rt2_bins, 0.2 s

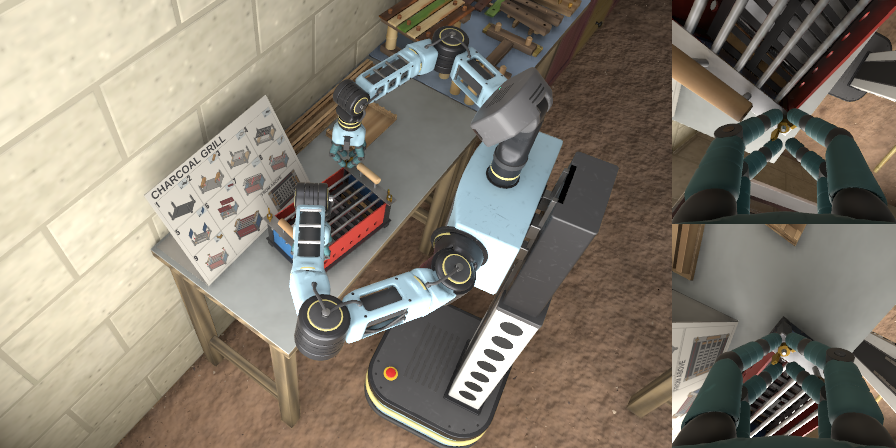R 449 -102 943, 0 0 -100, -94 -33 0, 3, tips 19 -10 131, 19 9 131, -19 10 131, -19 -9 130. L 388 206 942, 0 0 -100, -93 -36 0, 4, tips 19 11 132, 19 -9 131, -19 -9 131, -19 9 131. Base. Camera 27 850 2157, 24 -51 -83, -89 -46 3

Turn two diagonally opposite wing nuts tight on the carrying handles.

0 128 128 129 127 128 125 248 128 128 128 128 128 128 128 128 128 128 127 128 128 128 129 128 128 125 247 128 127 128 128 128 128 128 128 128 128 128 128 128 128 128
